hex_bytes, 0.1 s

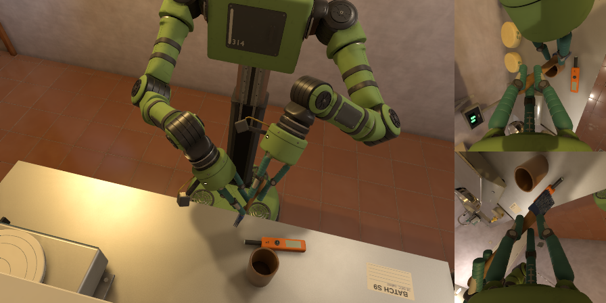R 71 647 353, 55 78 -28, -72 62 31, 26. L 95 566 338, -41 74 -53, -27 46 85, 14. Camera 883, 5 79 62, 100 -6 0

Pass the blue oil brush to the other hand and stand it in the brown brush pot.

800800800800800800989800800800800800800E8C
